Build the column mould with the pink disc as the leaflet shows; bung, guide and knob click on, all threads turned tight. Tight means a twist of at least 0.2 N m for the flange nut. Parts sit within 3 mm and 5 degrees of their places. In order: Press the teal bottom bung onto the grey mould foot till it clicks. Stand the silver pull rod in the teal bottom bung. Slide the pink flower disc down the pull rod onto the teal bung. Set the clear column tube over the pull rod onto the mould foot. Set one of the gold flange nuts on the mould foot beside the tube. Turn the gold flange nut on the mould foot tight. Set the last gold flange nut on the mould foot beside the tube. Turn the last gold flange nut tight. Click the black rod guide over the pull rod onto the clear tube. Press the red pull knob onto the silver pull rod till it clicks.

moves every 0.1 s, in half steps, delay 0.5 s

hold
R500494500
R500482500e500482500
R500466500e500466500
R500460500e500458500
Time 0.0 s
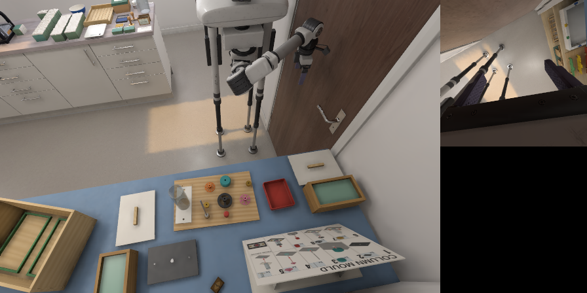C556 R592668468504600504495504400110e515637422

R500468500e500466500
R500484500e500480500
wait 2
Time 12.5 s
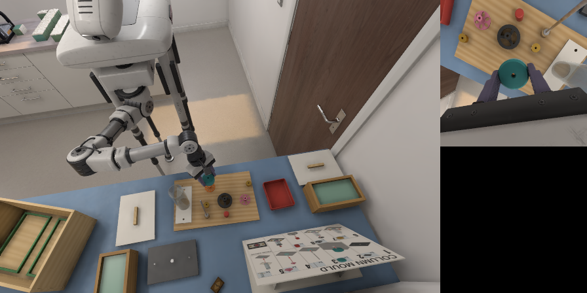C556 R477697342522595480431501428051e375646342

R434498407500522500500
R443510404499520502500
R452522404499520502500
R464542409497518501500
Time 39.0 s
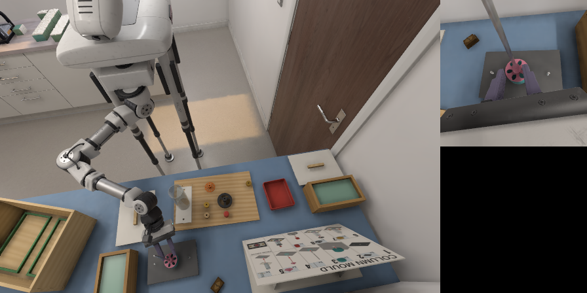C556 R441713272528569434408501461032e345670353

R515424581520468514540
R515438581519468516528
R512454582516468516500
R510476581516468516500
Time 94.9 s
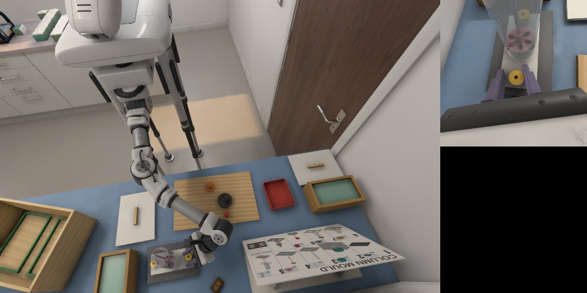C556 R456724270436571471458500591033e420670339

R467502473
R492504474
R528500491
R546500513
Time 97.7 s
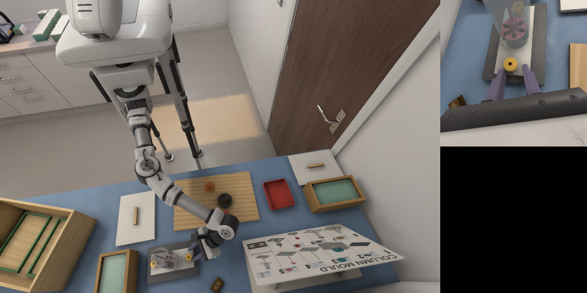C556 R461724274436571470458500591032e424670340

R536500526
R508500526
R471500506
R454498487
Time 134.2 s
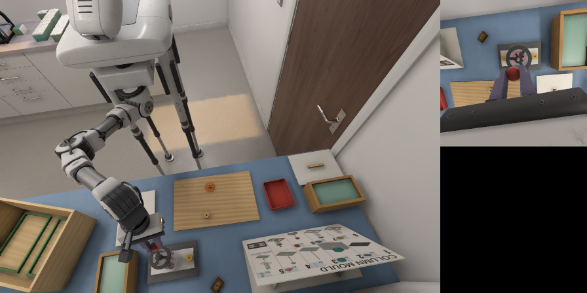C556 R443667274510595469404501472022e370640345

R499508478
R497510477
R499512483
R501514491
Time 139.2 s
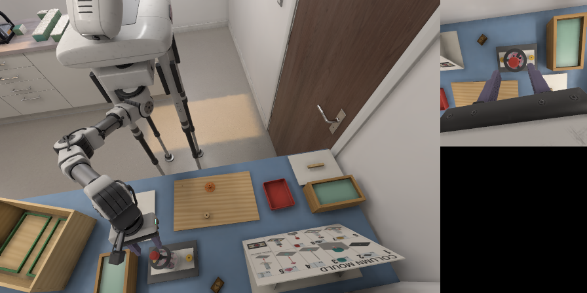C556 R441660274509595469404500472050e370637345

hold
hold
R500500500
hold
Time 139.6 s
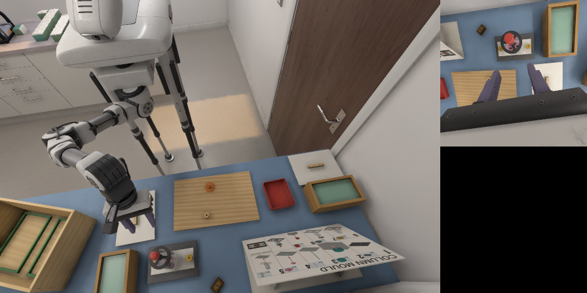C556 R437654287509594468404500472050e361633351

hold
hold
hold
hold
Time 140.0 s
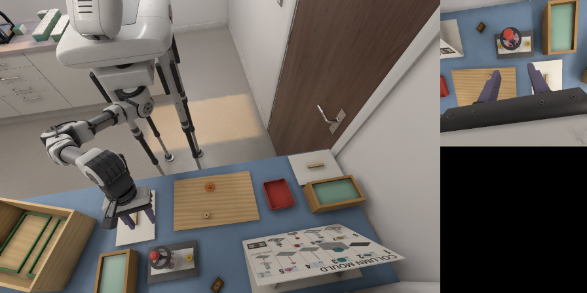C556 R436653289509595469404500472050e360633352

hold
hold
hold
hold
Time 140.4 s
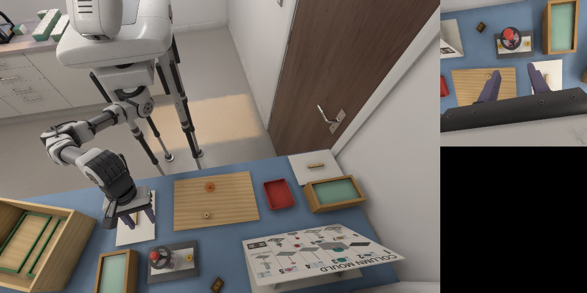C556 R436653289509595469404500472050e360633352

hold
hold
hold
hold
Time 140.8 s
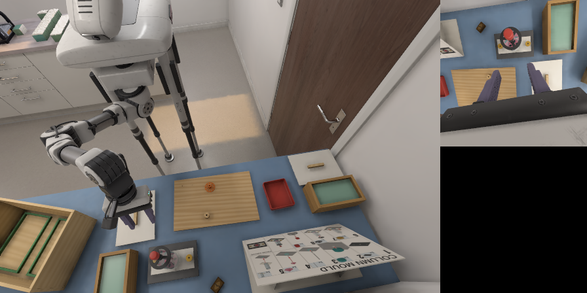C556 R436653289509595469404500472050e360633352

done
